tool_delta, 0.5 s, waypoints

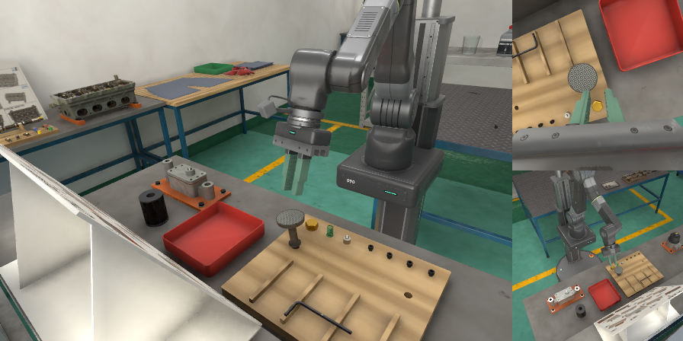R 47 337 565, -22 94 -26, -57 10 82, 22. Base. Camera 465, -3 46 89, 100 7 0

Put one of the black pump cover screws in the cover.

R422373518500464440500 B500500500
